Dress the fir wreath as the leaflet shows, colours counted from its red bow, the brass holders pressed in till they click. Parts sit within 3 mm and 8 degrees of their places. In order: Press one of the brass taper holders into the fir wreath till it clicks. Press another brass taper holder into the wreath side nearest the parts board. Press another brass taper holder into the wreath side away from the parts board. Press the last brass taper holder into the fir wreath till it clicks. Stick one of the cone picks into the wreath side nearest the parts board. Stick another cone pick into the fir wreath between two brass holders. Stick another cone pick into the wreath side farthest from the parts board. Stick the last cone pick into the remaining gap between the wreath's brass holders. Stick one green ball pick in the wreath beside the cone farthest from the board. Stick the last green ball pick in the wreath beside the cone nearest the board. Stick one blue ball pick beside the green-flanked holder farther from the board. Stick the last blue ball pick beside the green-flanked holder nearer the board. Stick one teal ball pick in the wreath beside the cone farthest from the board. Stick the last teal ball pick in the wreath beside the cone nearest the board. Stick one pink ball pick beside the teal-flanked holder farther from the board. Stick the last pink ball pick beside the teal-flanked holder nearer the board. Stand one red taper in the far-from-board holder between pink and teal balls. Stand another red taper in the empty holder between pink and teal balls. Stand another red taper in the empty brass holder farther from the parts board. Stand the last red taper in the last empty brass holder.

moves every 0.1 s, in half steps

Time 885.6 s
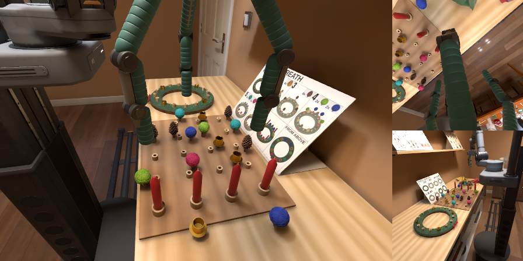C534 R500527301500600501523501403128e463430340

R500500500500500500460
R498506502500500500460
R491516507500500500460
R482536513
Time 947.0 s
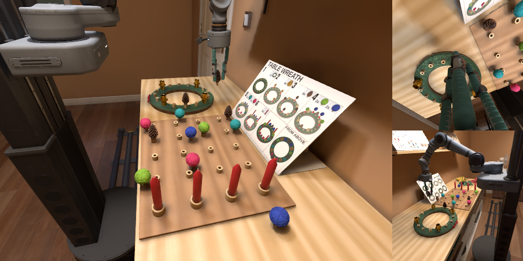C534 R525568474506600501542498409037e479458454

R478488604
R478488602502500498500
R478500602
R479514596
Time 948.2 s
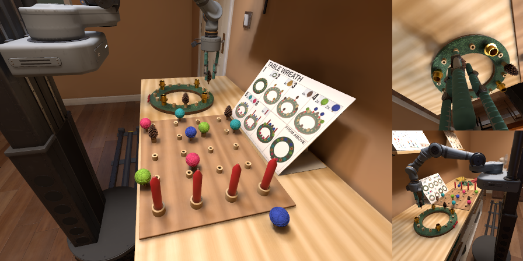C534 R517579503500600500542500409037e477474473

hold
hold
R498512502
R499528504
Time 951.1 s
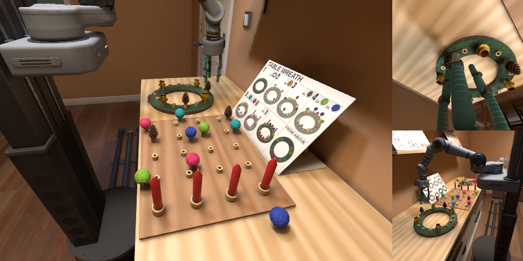C534 R520578489504598518516517403057e478465459

R518506399520530499500
R517508399520532499500e505502416
R519508402520532499500
R517508401520532499500
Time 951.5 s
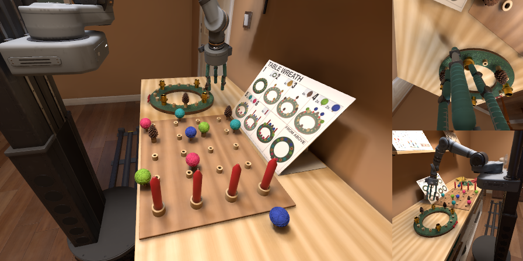C534 R525579468511594532493533406057e480464441

R519508400520532499500
R519506400522530499500
R519506400520530499500
R519506400520532499500
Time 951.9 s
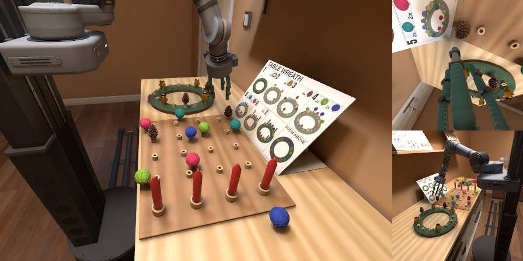C534 R529581446520588543473547416057e481468421

R519510404520532499500
R524518423520532499500
R526528449520530499500
R527540480518528499500
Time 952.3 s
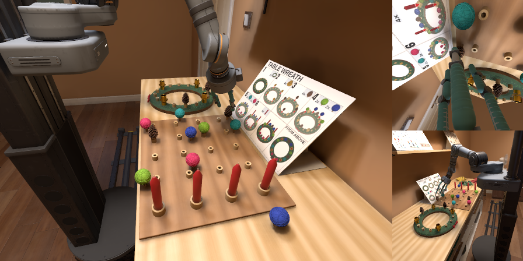C534 R535584429531581550455559433057e482476405

R527544506516524498500
R522538517509516497500
R514524516
R506512511
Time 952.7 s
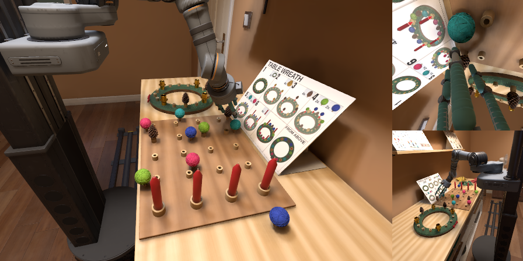C534 R539592431538576552448564444057e483486405

hold
hold
hold
hold
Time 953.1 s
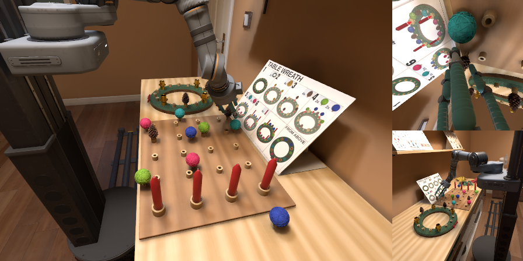C534 R540593432538576552448564444057e484486405

R500500500498498500500
R500500502494494499500
R499500504488488498500
R497500508482482497500
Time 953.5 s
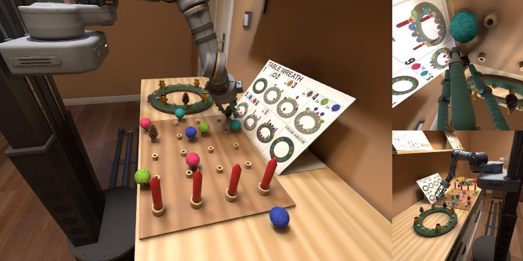C534 R540593432537578550451562439057e484485407

R497500508479478495500
R499500508475476494500
R499500508473476494500
R498500510473474494500
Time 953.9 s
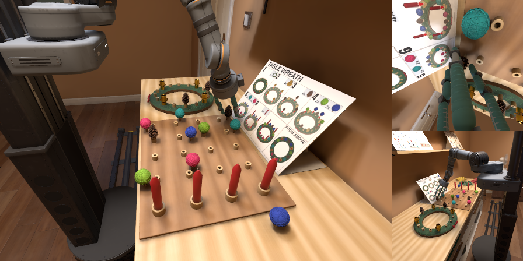C534 R539593434532585542466551421057e484482413

R499498508475474494500
R497500508474476496500
R497500508474476496500
R497500510475476494500
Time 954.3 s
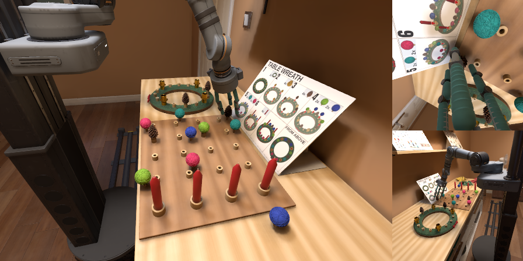C534 R538593435529590532482538409057e484478420

R498500510475474494500
R499498508472474496500
R499498506472476496500
R499500508475476494500
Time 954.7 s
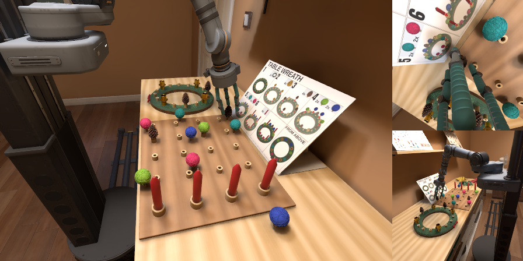C534 R538593437529594517504517402057e484475428

R499500508475476494500
R497498510475474494500
R499498508475474494500
R499500506474476496500
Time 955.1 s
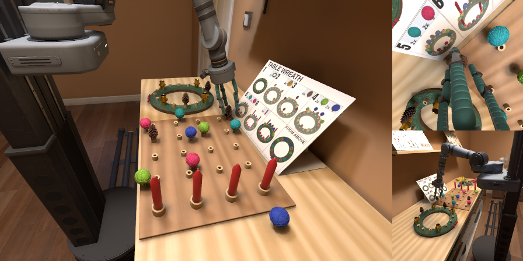C534 R538592439531595505524498403057e485472435

R499500506476478496500
R501498504481482495500
R499498504486486496500
R495498503490490498500
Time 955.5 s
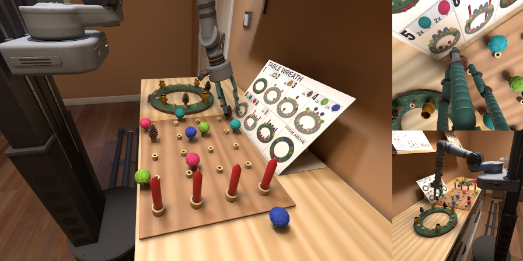C534 R538592440535594496537483409057e491468440

R498500502
hold
hold
hold
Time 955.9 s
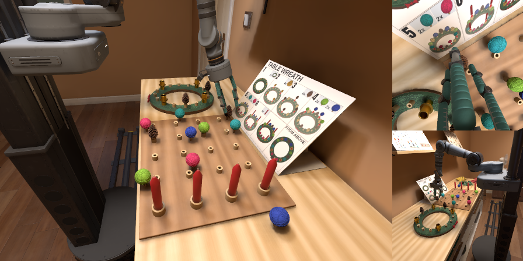C534 R538592440535594495538481410057e492468440

R500492500506500501500
R500486500514500504500
R501482496515500506500
R498482490513498508500
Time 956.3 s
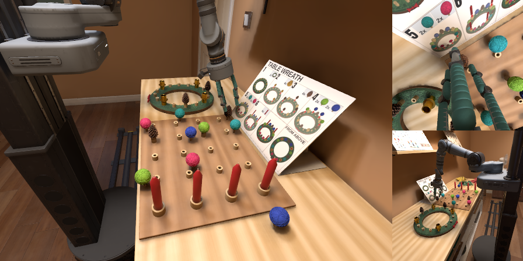C534 R537590440533595500539487409057e488467437

R498482490513498510500e476504474
R499484494510498514500e499498478
R501486496506498515500e519490483
R503492496502498516500
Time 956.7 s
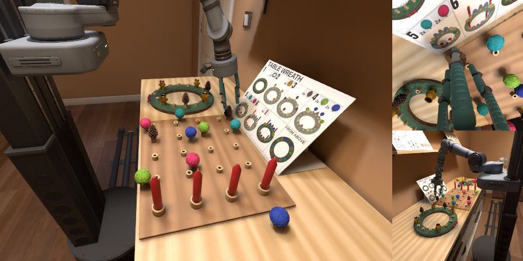C534 R537586438523597509541498409057e487466432

R500496498500498516500
R500496498495498517500
R500498500493498519500
R502500500491498519500
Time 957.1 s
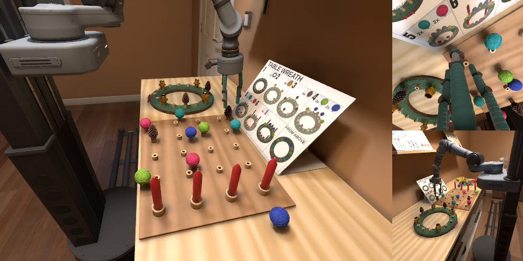C534 R537585438510599506542501409057e492467432

R502500498489500519500
R500500498492500513500
hold
hold
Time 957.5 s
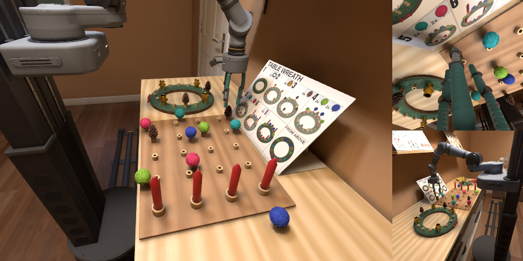C534 R538585438500600500542500409057e496470433

R500500502500500500500
hold
R500500500
R500508500
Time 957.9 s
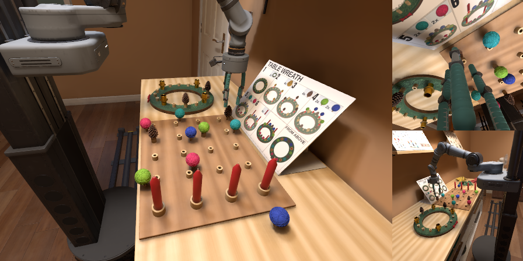C534 R537585438500600500542500409057e496470433

R502518500
R502536502
R504554501
R502556500
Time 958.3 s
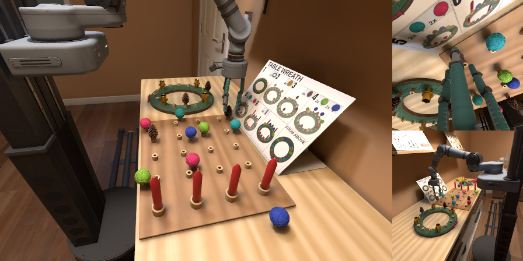C534 R538593438500600500542500409057e498476434

R502540500
R500522502
hold
hold
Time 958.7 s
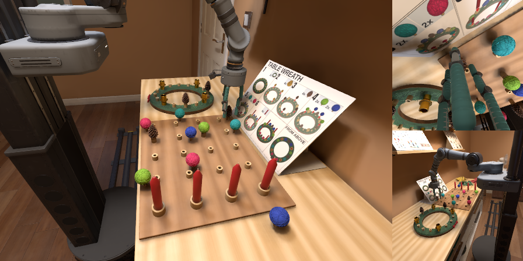C534 R538598438500600500542500409057e499481434

R500498500500500500478
R500500500
hold
hold
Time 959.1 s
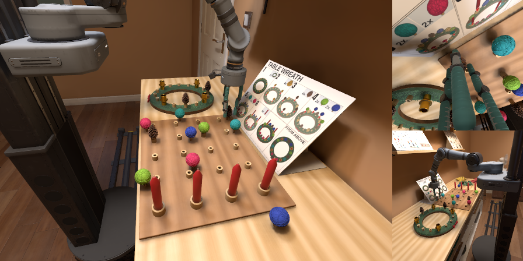C534 R538598438500600500542500409047e499481434

hold
R500500500500500500495
hold
hold
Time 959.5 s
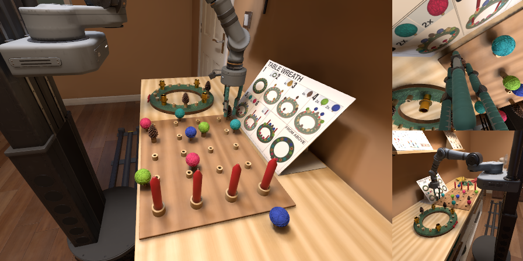C534 R538598438500600500542500409038e499481434

hold
R500492500
R500480500
R500460500
R498438502
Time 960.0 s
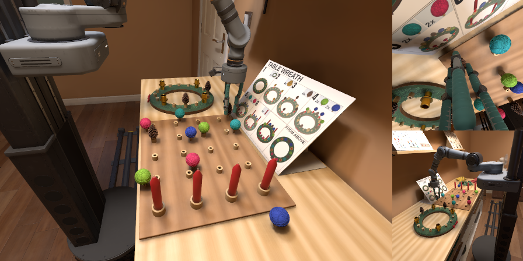C534 R538594438500600500542500409038e498477434

R487424518
R473424544
R457442568
R447468583
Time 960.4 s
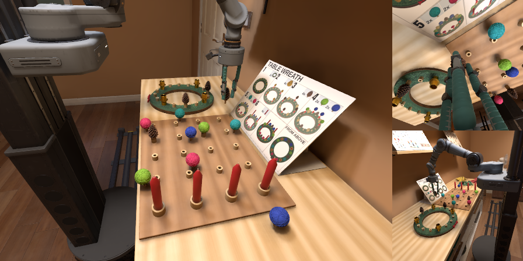C534 R532579447501600500542500409038e491464439

R444484588
R444486590
R442486590
R442486590
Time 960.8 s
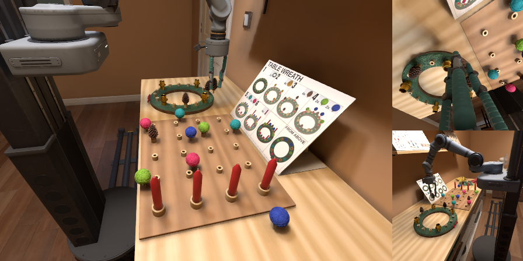C534 R520575465500600500542500409038e481459452

R441486592
R444486590
R442488588
R442486590
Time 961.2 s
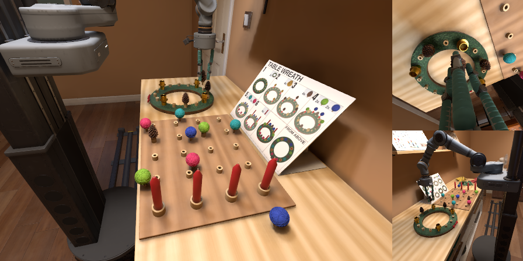C534 R507573485500600500542500409038e471457464

R442486590
R442486590
R444488590
R444486590
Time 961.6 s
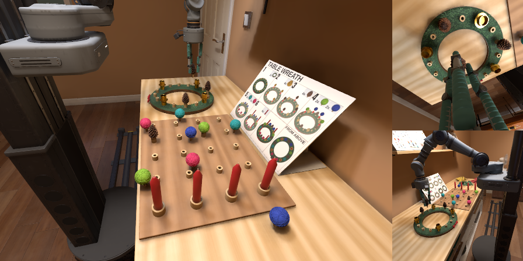C534 R495570501500600499542499409038e461457476

R444486588
R442486588
R442494588
R444506588
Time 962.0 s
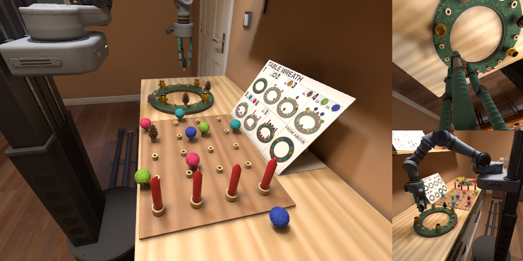C534 R481567523500600499542499409038e451460486

R457528570
R473554542
R489558519
R497544506
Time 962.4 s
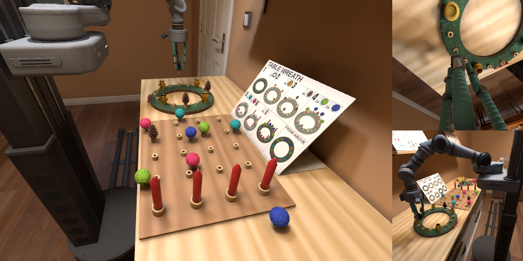C534 R474576533500600499542499409038e448469493

R500524500
hold
hold
hold
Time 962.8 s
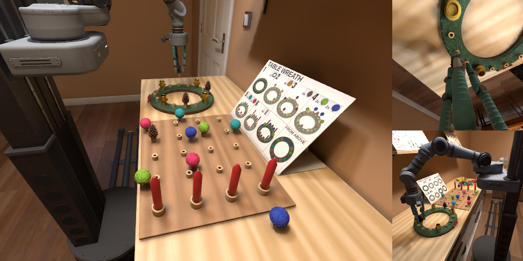C534 R474579533500600500542500409038e448471494

R502502500
R500512500
R498526498
R498540498
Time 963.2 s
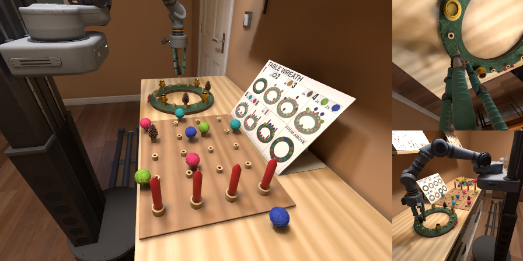C534 R474582533500600500542500409038e448472494

R498548498
R500542500
R500530500e495524503
R500524500
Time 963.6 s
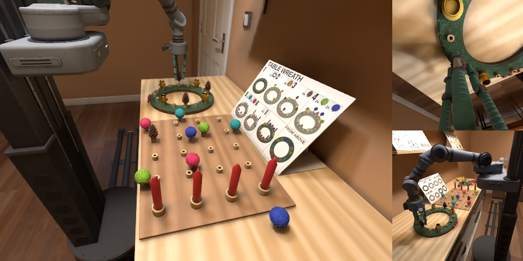C534 R473591533500600500542500409038e449479496

R500522498
R500514498
hold
hold
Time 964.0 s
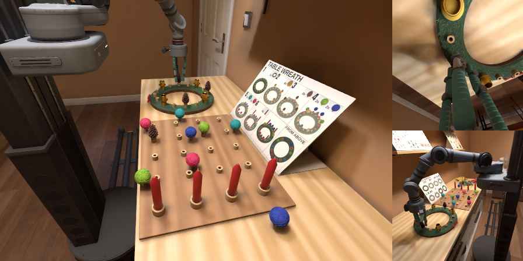C534 R473593533500600500542500409038e449481496

hold
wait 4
R500500498500500500513
hold
hold
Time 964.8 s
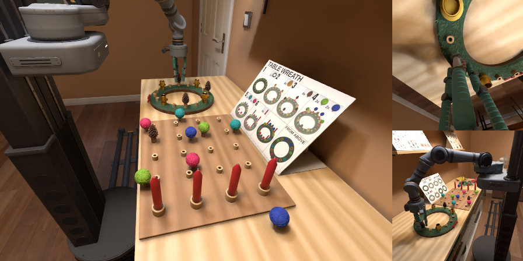C534 R473594532500600500542500409043e449481496

hold
hold
hold
R500494500
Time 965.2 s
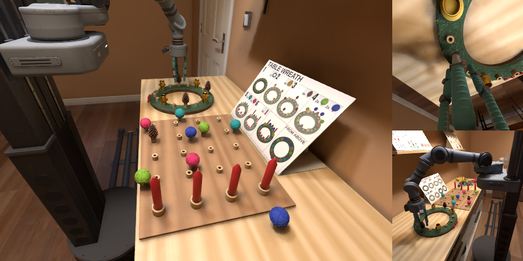C534 R473593533500600500542500409051e449481496

R500484500
R500464498
R501440494
R496430473500500500505
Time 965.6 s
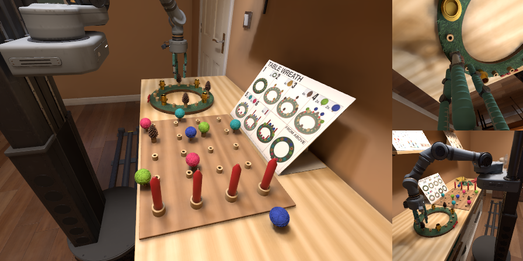C534 R474586532500600500542500409051e448475494

R493436440
R489456413
R489478399
R488492397
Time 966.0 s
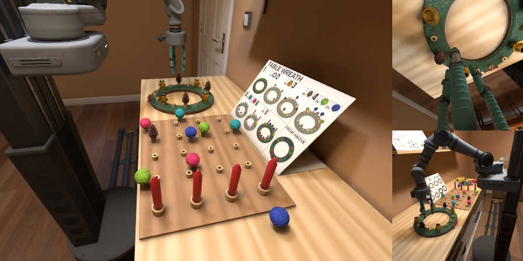C534 R472576516501600501542501409056e447458485

R488496393
R486496393
R486496393
R488496393e506474446
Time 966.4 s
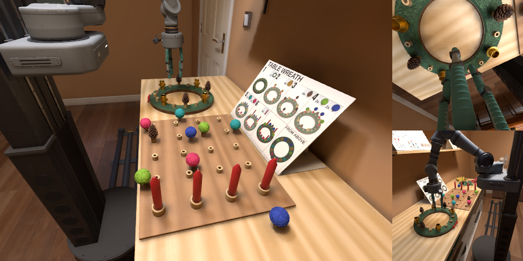C534 R470575496501600501542501409056e449449474

R488496393
R486496395
R486496393
R488496391e518486434
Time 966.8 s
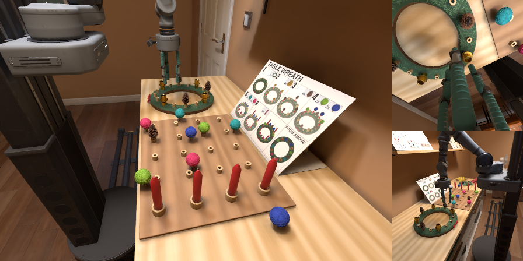C534 R467574470501600501542501409056e452444461

R488496393498500502500e507490430
R488496395e491494426
R486496395
R486496393
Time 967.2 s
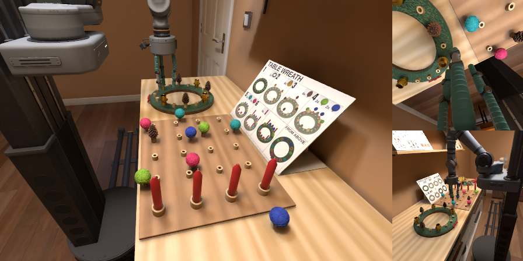C534 R465573447500600501542500409056e453442444

R490496391
R490496391
R490494391
R491492389
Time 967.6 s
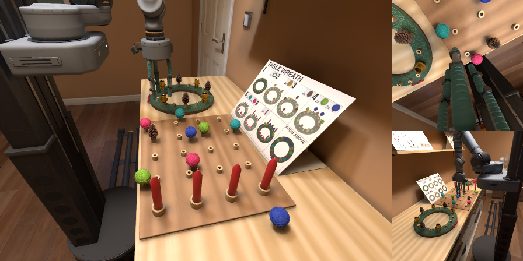C534 R464572423501600501543500410056e458440424

R480492392
R480500396
R479512398
R491532414e460540459
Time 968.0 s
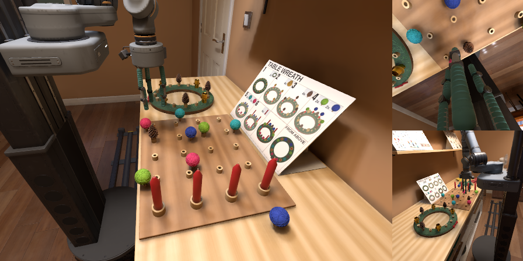C534 R461573401501600501543501410056e456440404

R495554443
R502558476
R503546490
R503528496
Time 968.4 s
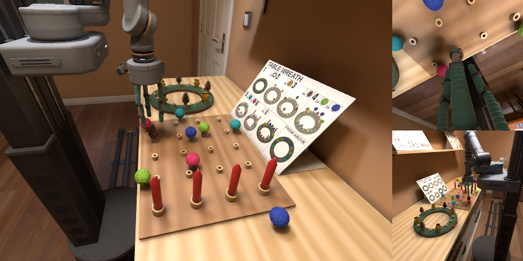C534 R460582393500600501542501409056e454451399

R502512498
Re495504505
Re493502507
Re493502509
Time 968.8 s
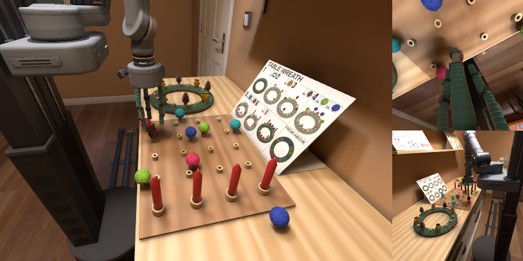C534 R460585393500600500542500409056e455453398

Re493502507
hold
hold
R500512500
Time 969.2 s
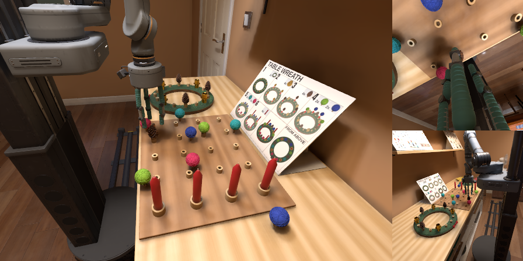C534 R460585393500600500542500409056e455453398

R500526500e517522484
R498544498e525540471
R498554498e525552469
R498548500
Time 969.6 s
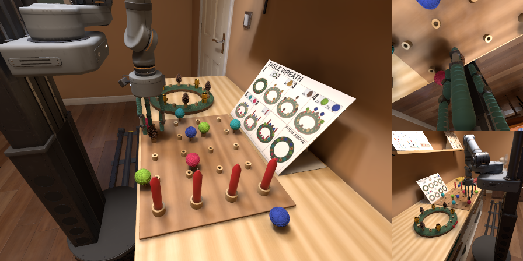C534 R460594393500600501542501409056e460461393

R500532500
R500514500
R500504500
hold
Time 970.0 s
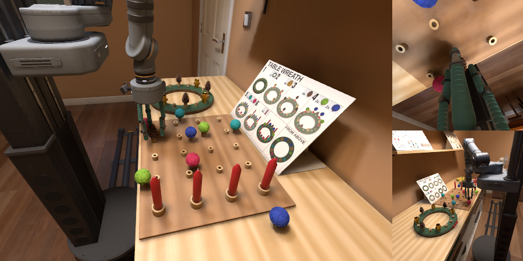C534 R460598393500600500542500409056e461465392

R500500500500500500479
hold
hold
hold
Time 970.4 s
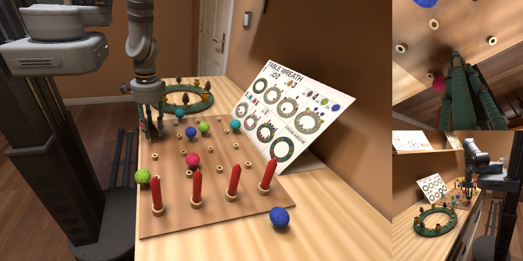C534 R460598393500600500543500409038e461465392

hold
hold
R500498500
R500486500500500500496
